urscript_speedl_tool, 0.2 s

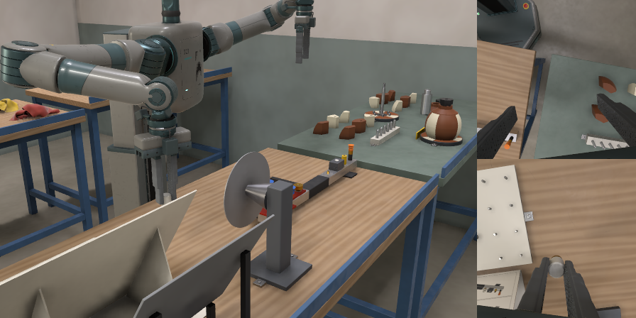R -182 491 1106, -1 100 -1, 81 1 59, 24. L 257 278 2000, 0 100 0, 31 0 95, 128. Base. Camera 648, 0 33 94, 100 1 0

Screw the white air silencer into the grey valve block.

speedl(in_tool([0.018, 0.281, -0.004, -0.01, -0.01, -0.51]), a=5) # right
rq_move(255) # right
speedl(in_tool([0.000, 0.000, 0.000, 0.00, 0.00, 0.00]), a=5) # left
rq_move(0) # left
set_base([0.000, 0.000, 0.00])
